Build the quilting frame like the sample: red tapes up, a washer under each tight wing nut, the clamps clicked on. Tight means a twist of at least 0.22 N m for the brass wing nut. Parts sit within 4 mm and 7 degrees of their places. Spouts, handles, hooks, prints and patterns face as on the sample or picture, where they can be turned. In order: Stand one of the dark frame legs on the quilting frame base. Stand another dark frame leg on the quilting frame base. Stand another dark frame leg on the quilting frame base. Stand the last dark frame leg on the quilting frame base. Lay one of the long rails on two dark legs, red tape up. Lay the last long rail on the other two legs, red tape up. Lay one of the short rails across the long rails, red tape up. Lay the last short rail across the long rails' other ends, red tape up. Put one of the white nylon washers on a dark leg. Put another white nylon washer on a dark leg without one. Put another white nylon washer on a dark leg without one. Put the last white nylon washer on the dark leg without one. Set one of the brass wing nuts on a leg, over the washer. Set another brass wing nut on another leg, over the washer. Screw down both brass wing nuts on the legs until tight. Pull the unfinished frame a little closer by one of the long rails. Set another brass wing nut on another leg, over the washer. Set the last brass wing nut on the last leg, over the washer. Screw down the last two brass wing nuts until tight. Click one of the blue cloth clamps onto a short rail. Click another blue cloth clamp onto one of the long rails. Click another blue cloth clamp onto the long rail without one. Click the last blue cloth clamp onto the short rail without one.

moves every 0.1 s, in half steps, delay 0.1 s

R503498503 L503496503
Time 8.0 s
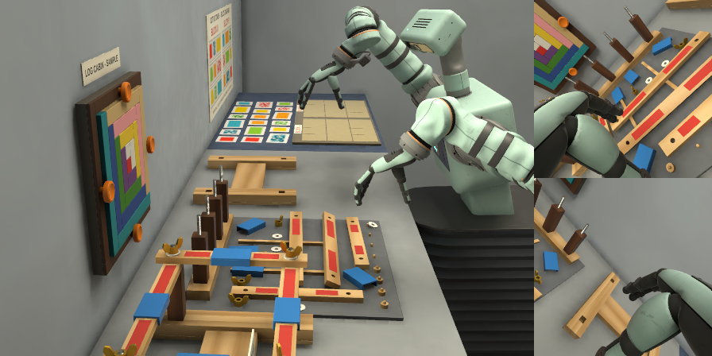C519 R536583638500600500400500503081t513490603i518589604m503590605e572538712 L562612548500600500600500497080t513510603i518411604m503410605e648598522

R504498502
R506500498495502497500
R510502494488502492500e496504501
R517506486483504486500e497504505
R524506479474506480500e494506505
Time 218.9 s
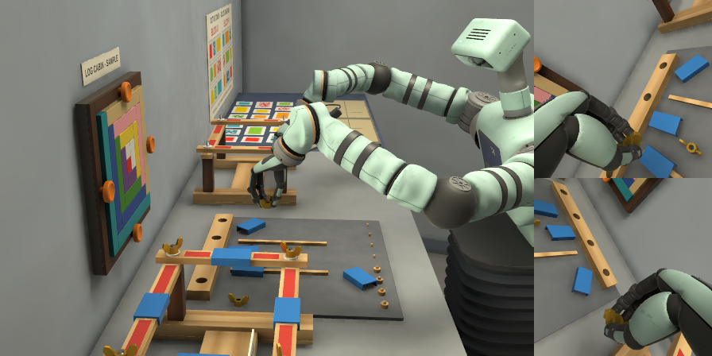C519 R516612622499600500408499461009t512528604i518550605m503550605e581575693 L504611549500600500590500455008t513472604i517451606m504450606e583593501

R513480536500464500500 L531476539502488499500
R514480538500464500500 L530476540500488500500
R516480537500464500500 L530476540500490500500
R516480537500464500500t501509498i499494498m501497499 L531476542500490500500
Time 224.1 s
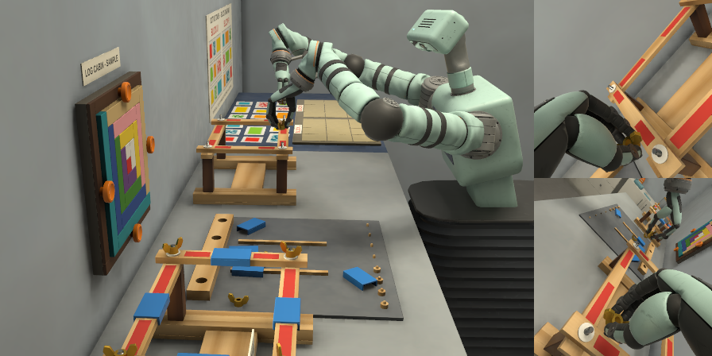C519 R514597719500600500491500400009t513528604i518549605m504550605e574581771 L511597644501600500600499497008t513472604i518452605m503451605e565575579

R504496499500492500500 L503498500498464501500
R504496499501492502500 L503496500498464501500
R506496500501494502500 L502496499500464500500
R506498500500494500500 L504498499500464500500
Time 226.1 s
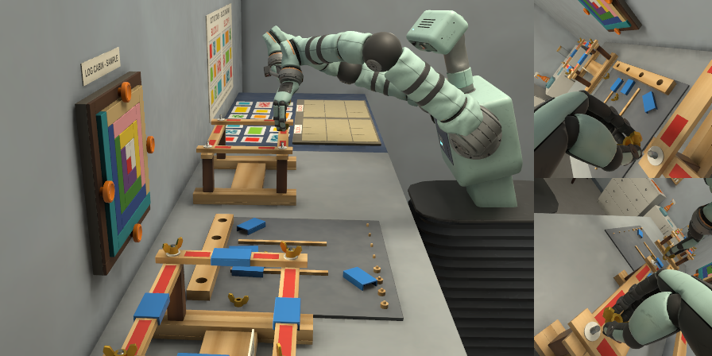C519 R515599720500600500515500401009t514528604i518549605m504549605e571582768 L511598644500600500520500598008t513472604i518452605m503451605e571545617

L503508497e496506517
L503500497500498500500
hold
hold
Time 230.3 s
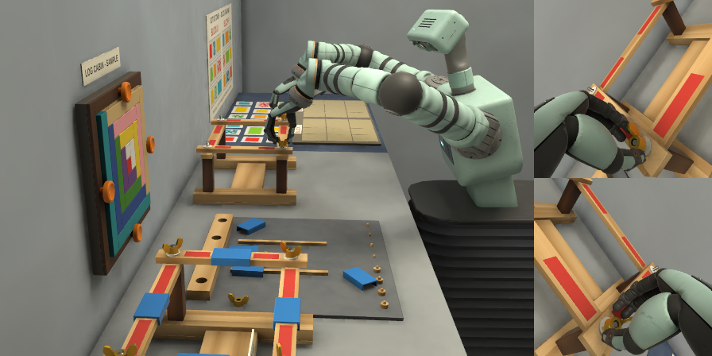C519 R514607718500600500400500503022t512522604i518556605m503556605e582571778 L511607644500600499589500455021t514478605i518443606m504444605e574565572

R500496500500596500500 L500498500503600500500
R498496501500594500500 L500498500503600503500
R500496503502594499500m500499500 L501498502500600506500t498499500
R501496502502596499500t502502500 L504498505498602510500i499502499e459538538
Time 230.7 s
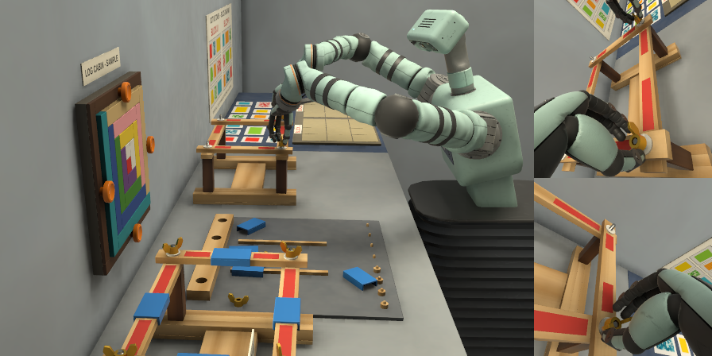C519 R513607719500600499428500569022t512522605i518556605m503557605e577560763 L510607644497600499533501406022t514478604i518443606m504444605e570575572

R501496502500596503500 L504498505496602511500
R504496502498594507500e493454395 L504496505495600510500t498500500
R507496502499588508500e508448384 L505496506494594508500t498500500i500502499e452532579
R504494502499554508500e507468417 L505498503495558504500e466530559
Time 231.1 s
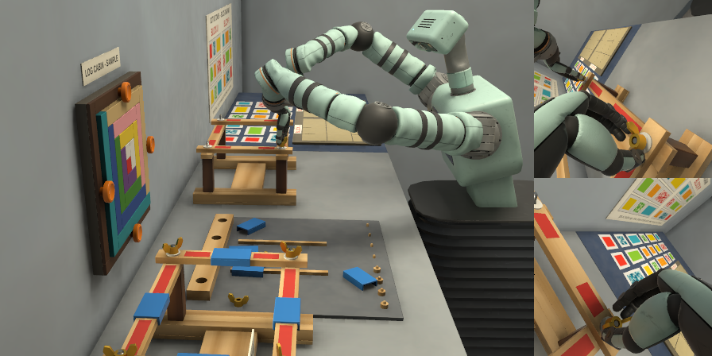C519 R513607719496600500490499600021t513523605i518556605m504557605e577548740 L511606644490599502459497409021t513478604i517444605m504444605e561581584

R503494500500518506500 Lt498499500
L503498503497502500500i501501500
R504496502
Rm500498500
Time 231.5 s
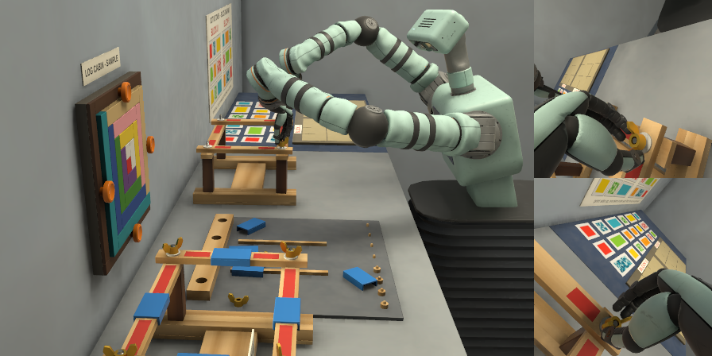C519 R513607719493600500499500600021t513523605i518556605m504557606e578546737 L510607644490599501452496413021t512478605i518444605m504444605e559583587

Rt500501500
Rm500498499 Li500501501
R503496503 L504498502
Rm500498499
Rt500501499m500498499
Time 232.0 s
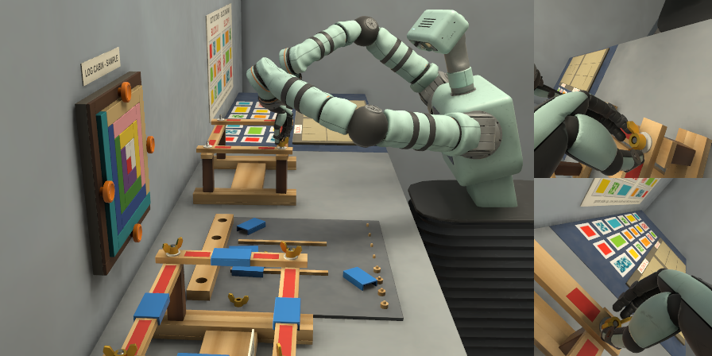C519 R513607719493600500498500600021t513522605i518556605m504556605e578547737 L511607645490599501452496413021t512478605i518444606m504444605e559583587

hold
Lt500499499
hold
R503496500500488497500 L504496502500490500500i500501499
R503498500500468494500 L504496502503470500500t500499500
R502500499502456493500 L504498502506456498500i500500499
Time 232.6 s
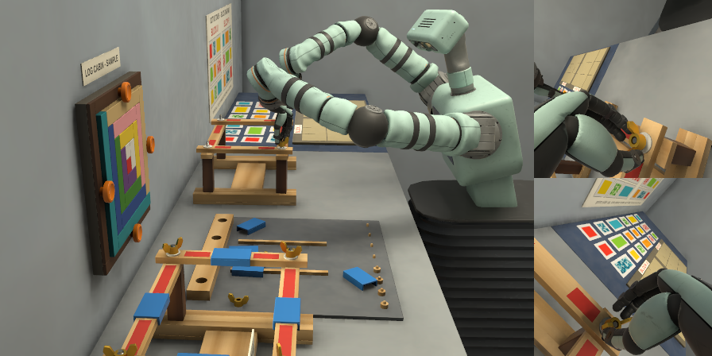C519 R513607719495600500491499600020t513523604i518556605m504555605e578547740 L511607645490599501458496409020t512477604i518445605m504444605e560583584

R502498499502452493500t500500501m500501500 L503498500506452498500i500499500
R503488500500454494500 L503486500505454496500t500501500
R503470500500460497500 L503466500503458495500
R503468500499448498500 L501466502502448493500
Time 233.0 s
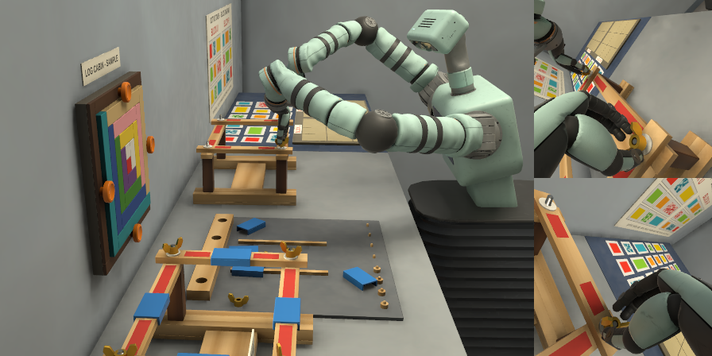C519 R513605719500600500457499590020t513523605i518556605m504556605e580547748 L511605645492600501492500400020t512477604i518444605m504444605e564581577

R504482499499420498500 L500482500502422487500
R506494500499402498500 L502492499502404487500
R506498500498398501500 L503498500502398493500
R507498502498396501500 L504498502500396497500e525450492
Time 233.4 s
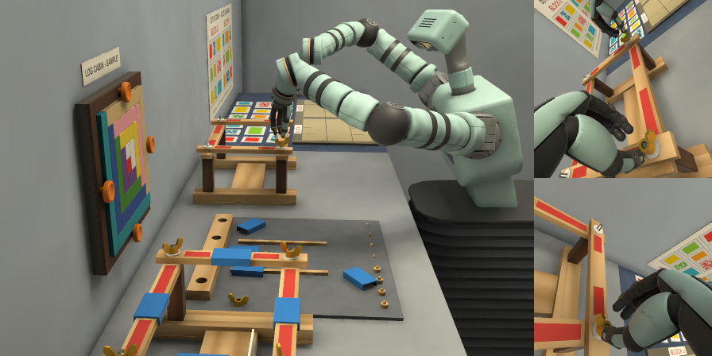C519 R514602718501600500412500547020t513523605i518556605m504556605e583555768 L511602644500600500552500415021t512478604i518444605m504444605e571575571

R507498502499396498500 L506496500500396500500
R505498503499396498500 L506496500500398500500
R504500502497396500500 L503496500500396500500
R504500502497396500500 L503496500500394500500
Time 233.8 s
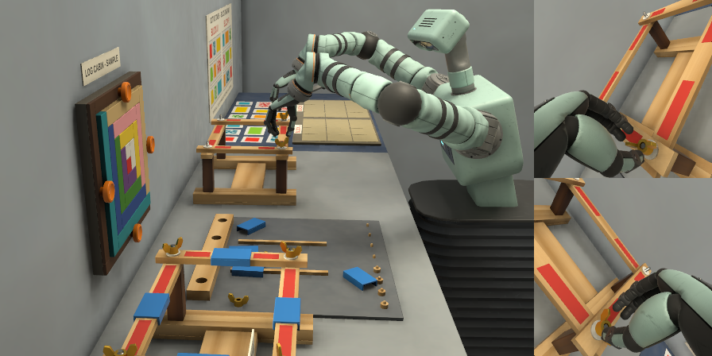C519 R515602719500600501405501469020t513523605i518556605m504556605e587567781 L511602644501600501597500478021t512478604i518444605m504444605e572563576

R503498503499398498500 L503498500499396498500
R504498502500396503500 L503496500499396498500
R506498500502396509500 L504496502499396498500
R507498502505396512500 L506496500498396501500
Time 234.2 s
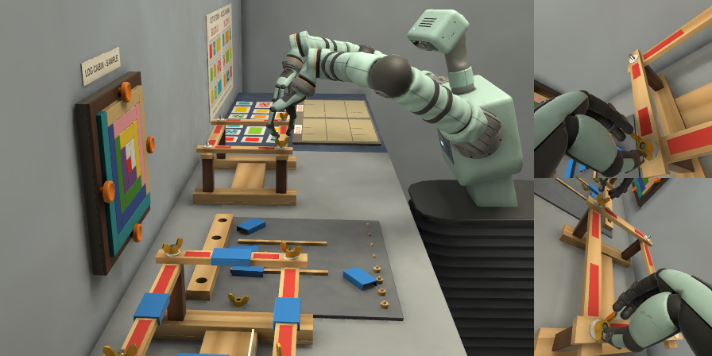C519 R515602719498600501455500411020t513523605i518556605m504556605e581577780 L511602644500600502584499554021t512478604i518444605m504444605e570550595

R504498502506396510500 L507496502500396506500
R503504500507416508500 L507500502501414507500
R503510497504450505500 L504506502501450504500
R505514496504478502500 L504514499500478503500
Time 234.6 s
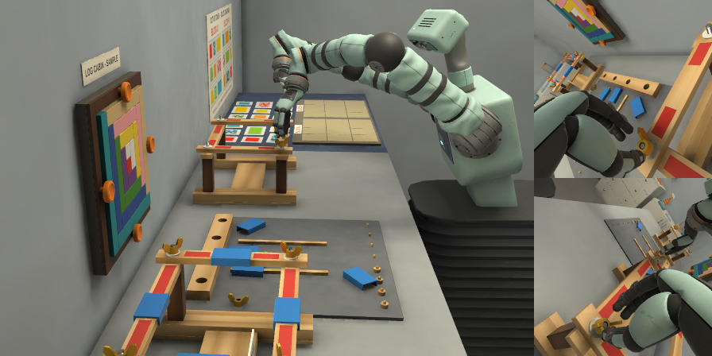C519 R515603720490600500522502402020t513523605i518556605m504556605e574581772 L512603645495600501531500595021t512478604i518444605m504444605e571545613

R503520497 L504522499
R503516497499522498500e503524513 L503518497500522497500
R503506497496564495500e523518538 L500506497499564490500
R502498496493590492500 L500500497498590491500
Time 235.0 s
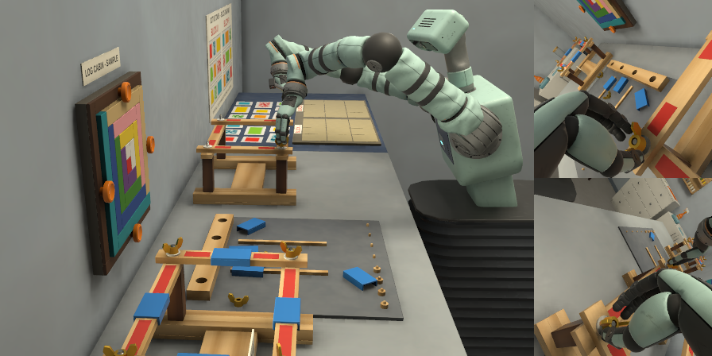C519 R515607720491600501513502401020t513523605i518556605m504556605e576584776 L512607645497600501539500592021t512478604i518444605m504444605e569547607

R500494494494596490500 L503496497500596497500
R499496496494598490500 L502496499500598500500
R499498496496598493500t501500499m500499500 L499498496501598502500
R499498496497598497500 L499498498501598502500
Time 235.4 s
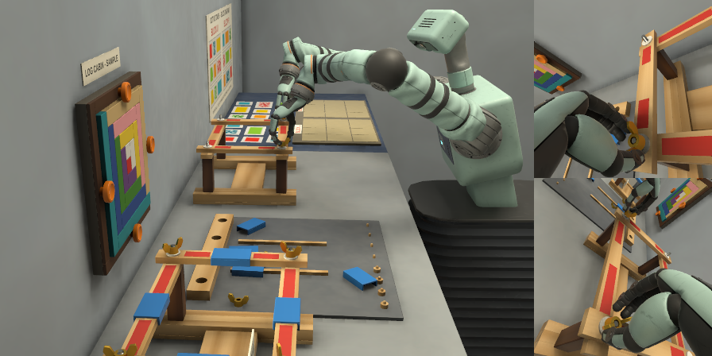C519 R515607719499600501443500418021t512522605i518556605m504557605e584579783 L512607644500600500591500542022t513478604i518443605m504444605e570557585

R500496497499598498500m500499501 L499496498500598500500t500499501
R500496497500598500500 L500496500502596499500t500497500i500502500
R499496498500598500500m499499500e487452464 L500498500503596500500t500493499i500505499m500502500
R497496500498598501500 L500498500501598502500t500490497i500507498m500503499
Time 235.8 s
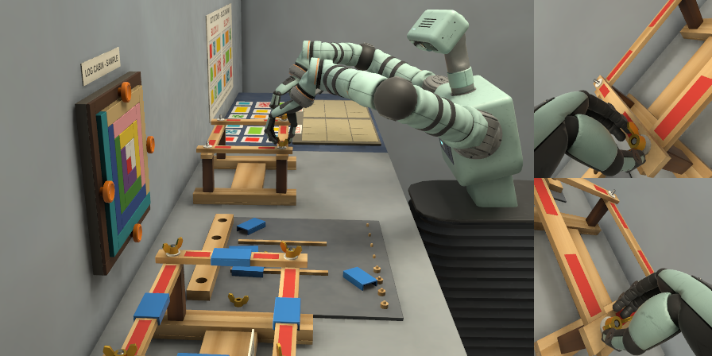C519 R515607718501600500402501479022t512522604i518556605m504557606e584569780 L511607644500600500595500469021t513478605i517443605m504444605e572569572

R498496501500598500500 L500498500500598500500t500494498i500505498m500502499
R498496501500598500500t502501500 L500498503501598502500t499497499i500503499
R498496501503598500500e474442406 L500496503501598504500t499501500i500501500
R501496502503600500500t502502500 L503496503498598510500m500500501
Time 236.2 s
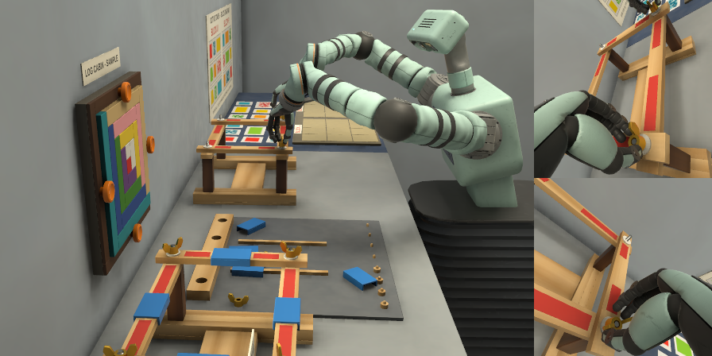C519 R513608719500600499414501551022t512522604i518556605m503556605e580557764 L511607644499600500548500412014t514473603i517447604m504446604e569579571

R503496503501600502500 L505498503496598514500t498501501i500500501
R503496503498598504500m501499500 L505498503495598512500e462516557
R504496505498598510500e487478397 L504498505492598509500t498501500m500499500
R504494502498576510500e495482412 L504496505494576505500
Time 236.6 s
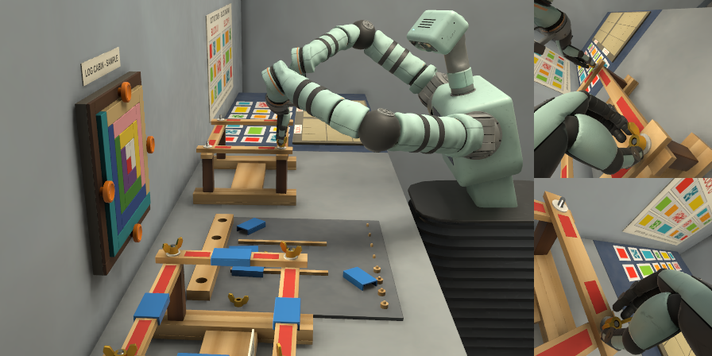C519 R513608719497600499473500596022t513522604i518556605m503557606e577549742 L511607644491600501474499403016t513475604i517446606m504446605e561582583

R503494500500536506500t501502500m500499499 L504496502497536503500
L504496502
Li500500499
Lt499500500
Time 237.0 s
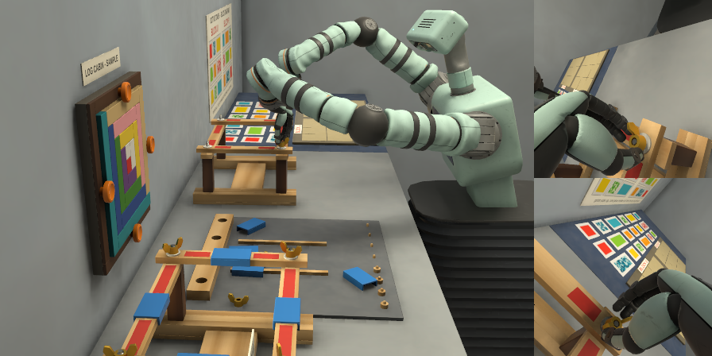C519 R513607719493600500499499600021t513523604i518556605m504557605e577547737 L511607645490599502451497413018t513476604i517446606m504445605e559582587

hold
hold
Rm500498499
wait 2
R503498500500458494500t500501500m499498500 L503496500503458497500e509520474
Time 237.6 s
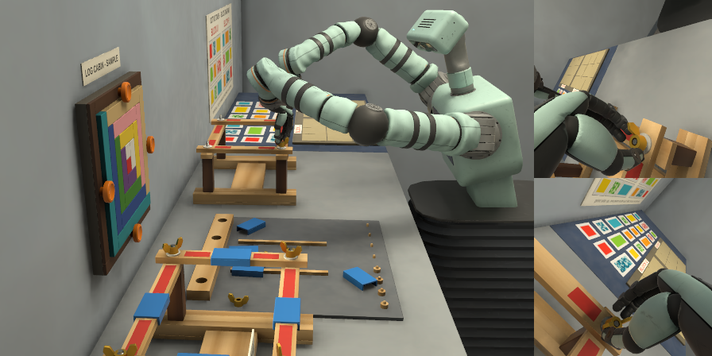C519 R513607719494600500498499600021t513523604i518556605m504556605e577547737 L511607645490599501451496413018t513476604i517445605m504445605e559582587

R502494499502420487500 L502494499506420495500
R504478499502428490500m500500501 L503478500506428495500t500501501i500498501m500499501
R504464499500448497500t500499500m500501500 L503462500503448495500
R503474500499440498500 L501472502502434490500t500501500m500499500
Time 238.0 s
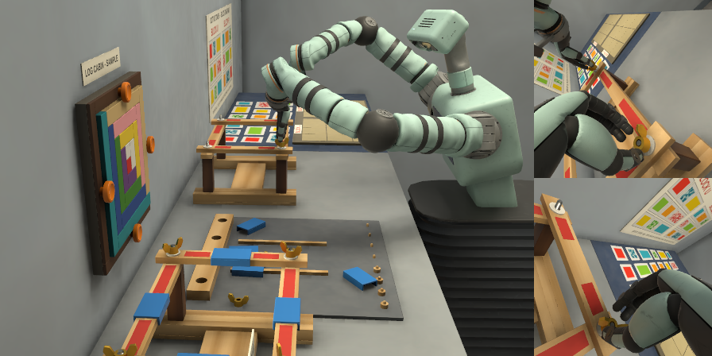C519 R513603719500600500449500586019t513523604i518556605m503555605e580547750 L511603644493600500501500400020t513477605i517444605m504444606e564581577

R503490500499420498500m500501500 L500490500502410487500
R506498500498412501500 L502496499503400492500
R506498500498410501500 L504498499502400496500
R506496500499410498500 L506498500502400499500
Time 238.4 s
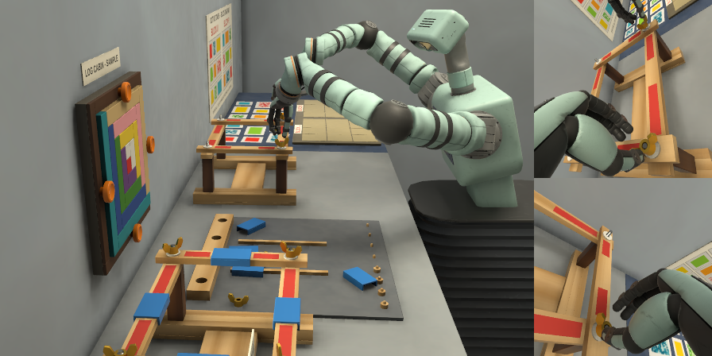C519 R514602718500600500407500537021t513523604i518556605m503556605e583555768 L511602644500600500567500426021t513477604i517443606m504444605e571574571

R507498502499408498500 L504496502500398500500
R507500502497408500500 L503496500500396500500
R504500502497410500500 L503496500500396500500
R504498502499410498500 L504496502499398498500
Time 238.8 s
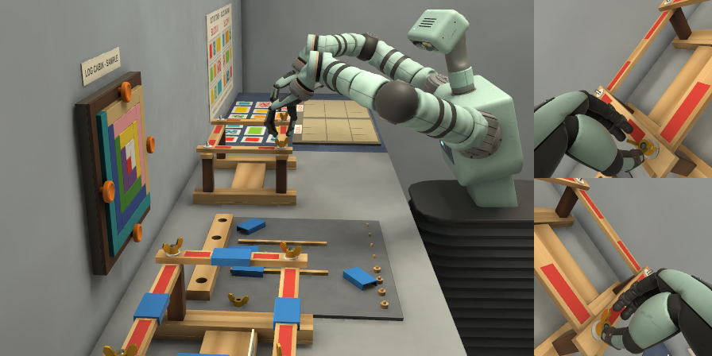C519 R515602719500600500405500469021t513523604i518556605m503556605e587567781 L511602644500600501600500496021t513477604i517443606m504444605e571563577

R504498502500408500500 L504496502499398498500
R504498502498408501500 L504498502499396498500e493434602
R504498502500410503500 L506498500500396500500
R506498500502408509500 L506494500500396503500
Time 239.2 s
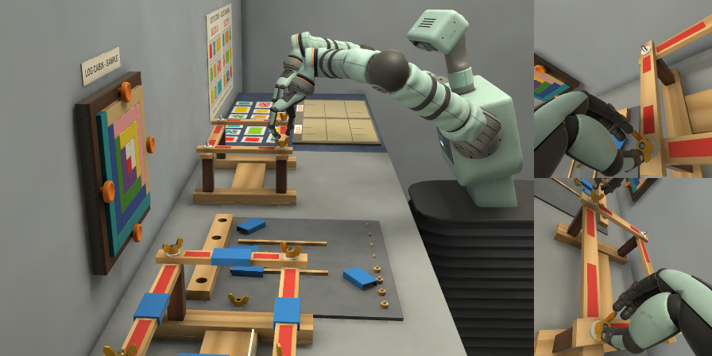C519 R515602719499600500448500415021t513523604i518556605m503556605e583576782 L512602644500600502573499568021t513477604i517443606m504444605e570550597

R506498500505408512500 L506496500500402506500
R504498502506410510500e456514453 L504502502500434506500
R504500499508414509500 L503510500500468503500
R505504496505440506500 L503518497501488502500
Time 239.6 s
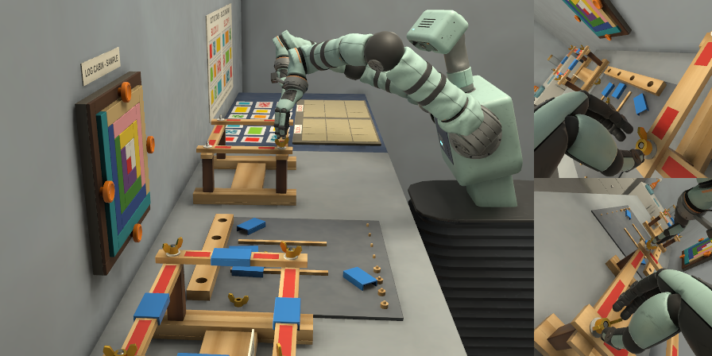C519 R515603720490600500515502401021t513523604i518556605m503556605e575580774 L512604645496600501530501595021t513477604i517443606m504444605e571545612

R503512497504470502500 L503522497500504500500
R503518500e485520486 L503512497499540496500
R503520500502504499500e492526497 L502502499498578491500
R503512495497542497500 L500498497499594493500
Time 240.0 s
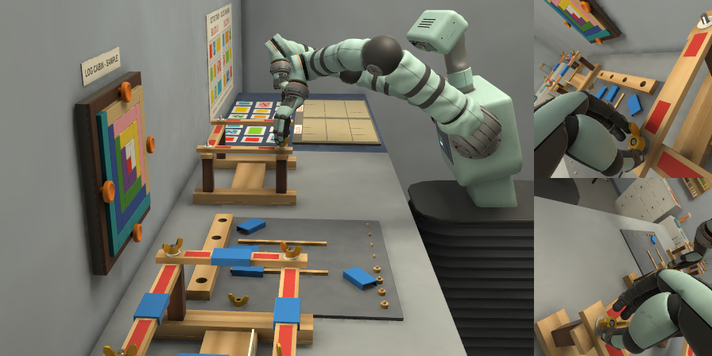C519 R515607720490600500526503404021t513523604i518556605m503556605e573584772 L512607645499600500557500582021t513477604i517443606m504444605e569548604

R502502493495580494500 L502498496500598497500
R502496496493596492500 L503496497501596502500i501501499e497564402
R500494497494598490500 L502496499501596502500
R497496497495598491500 L499498498501596502500i501502499
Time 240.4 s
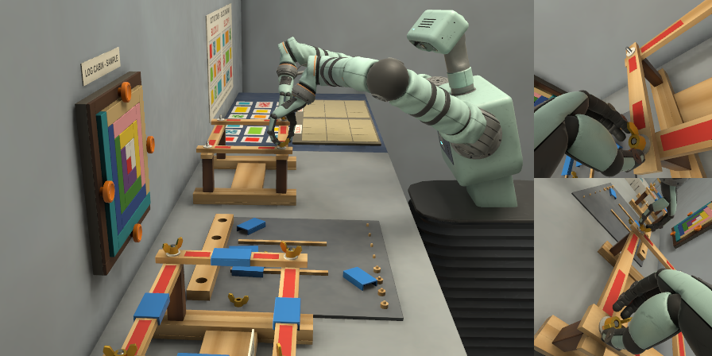C519 R515608719497600501460500408022t512522604i518556605m503557605e581582781 L512607644500600500598500522022t513478604i518443605m504444605e570560582

R497496497496600495500 L499498498503596500500
R500496497499598498500 L500498500502596499500
R502496499499598498500 L500498500500598500500i500502500
R499496498498598501500 L498498501503598500500
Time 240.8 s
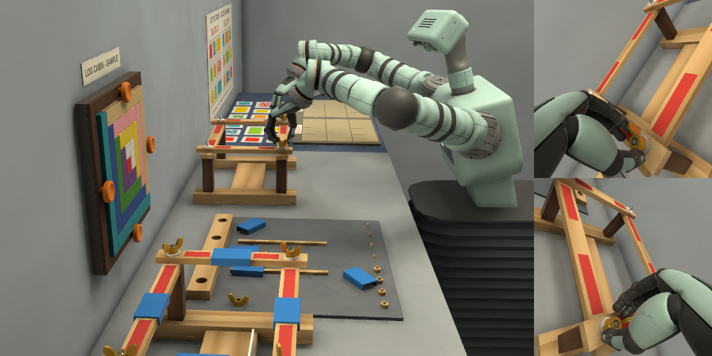C519 R515608719501600501408501461022t512522604i518556605m503557605e585573783 L511607644500600499587500450022t513478604i518443605m504444605e572572571

R499496498498598501500t501501500 L498498501501596502500
R499496498500598500500m500498500 L501496502501596504500t499499500
R498496501500600500500t501502500 L503496503499598508500
R498496501500600500500e473446417 L504498502496598511500
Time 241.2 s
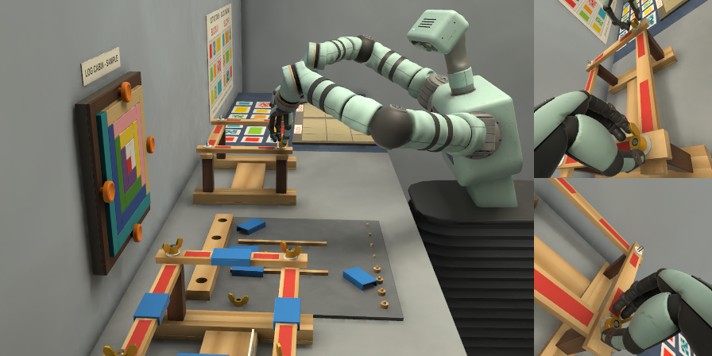C519 R514608719500600499406501535022t512522605i518556605m503556606e581562772 L511607644497600501530501404022t513478604i518444605m504444605e568581572

R501498502502598499500e477440401 L505498503495596512500t498498500
R501496502503598500500 L505496503494596511500
R503496503501600502500 L505498503494590508500
R503496503498600507500m500499499 L503498503495556504500
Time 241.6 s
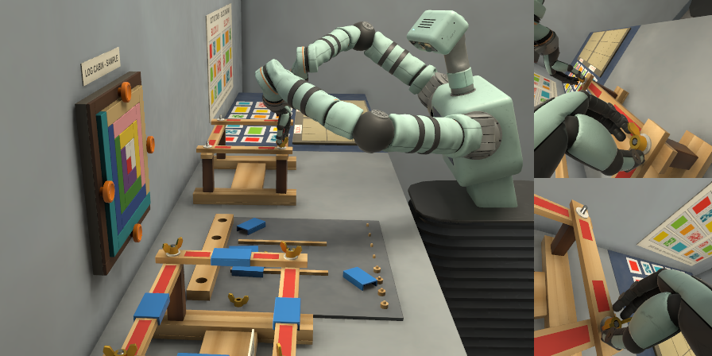C519 R513608719500600500456500590022t512522605i518556605m503556606e578551750 L511607645490599502459498409021t512478605i518444605m504444605e560584585

R504496502499592511500e491482402
R506494500499556508500t501502499 L504496502498502501500
R504494499501518504500 Lt499499500
hold
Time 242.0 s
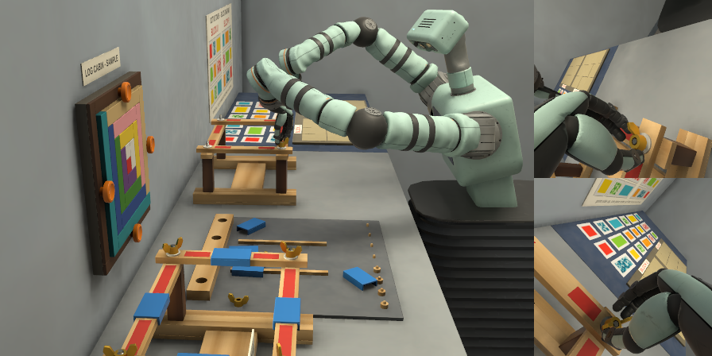C519 R513607719494600501498499600021t513523604i518556605m503557605e577547737 L511607645490599502451497413021t512477605i518444605m504444605e559584587

hold
R501498502499458493500 L503496500503458497500i499501500e513498470
R502496499501420489500t501502500e504510565 L503494500506420495500
R504478499501428492500t500500501 L503478500506430495500t500499499i500499500
